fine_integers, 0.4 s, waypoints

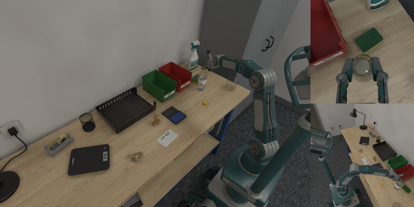R 615 -301 199, 63 -32 -71, -45 -89 0, 26. Base. Camera 10 858 996, 51 -53 -68, -72 -69 0
61473,-30137,19911,26784,-6349,10992,2579,0,0,0

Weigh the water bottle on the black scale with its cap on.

61506,-28786,24361,26860,-6116,11077,104,-1,-1,0
